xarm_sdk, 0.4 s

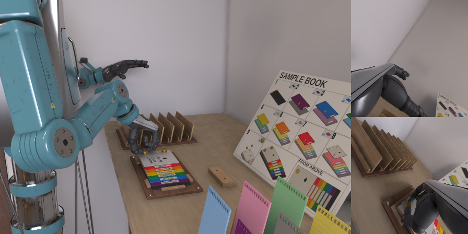R 319 -32 27, 0 1 -100, 94 33 0, 3, tips 18 33 106, 19 59 108, 6 44 63. L 346 294 241, 54 -84 -6, -80 -49 -34, 96, tips 15 12 123, 21 -106 124, 4 -106 125. Base. Camera 151 -943 384, 27 93 -25, 96 -28 -1
right.set_servo_cartesian([319.2, -31.8, 27.2, 180.0, -0.4, 109.2])
right.set_gripper_position(30)
right.move_thumb(17.7, 33.4, 105.9)
right.move_index(18.8, 59.3, 107.7)
right.move_middle(6.1, 44.4, 62.8)
left.set_servo_cartesian([346.4, 293.6, 240.5, -100.1, -69.9, -137.7])
left.set_gripper_position(850)
left.move_thumb(15.1, 11.9, 123.1)
left.move_index(21.2, -105.6, 124.3)
left.move_middle(4.1, -106.2, 125.3)
base.move(0.0, 0.0, 0.0)

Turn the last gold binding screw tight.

right.set_servo_cartesian([319.2, -31.8, 26.2, 180.0, 0.1, 113.5])
right.set_gripper_position(0)
right.move_thumb(18.3, 36.9, 104.4)
right.move_index(19.3, 54.7, 105.7)
right.move_middle(6.1, 45.4, 62.8)
left.set_servo_cartesian([346.8, 292.8, 240.7, -100.1, -69.9, -137.7])
base.move(-0.2, -0.1, 0.0)
